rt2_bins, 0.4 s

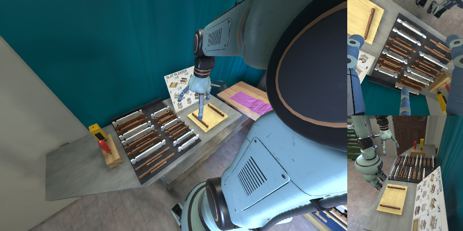R 305 -162 330, 0 0 -100, 0 100 0, 142, tips 0 -82 147, 71 41 147, -71 41 147. Base. Head -36 47. Camera 36 163 691, 55 -40 -73, -59 -81 0

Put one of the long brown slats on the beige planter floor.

0 137 148 117 128 128 101 36 128 138 128 119 123 128 137 123 128 128 128 128 128 128
